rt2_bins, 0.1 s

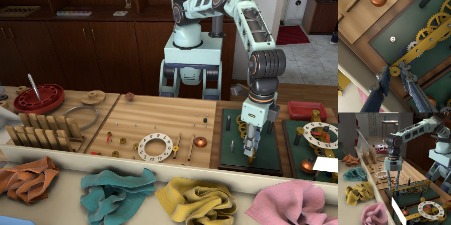R 644 289 97, 0 0 -100, -91 42 0, 24. Base. Camera 1243 196 681, -77 -20 -61, -21 98 -6

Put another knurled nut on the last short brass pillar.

0 127 128 128 128 128 84 231 128 128 128
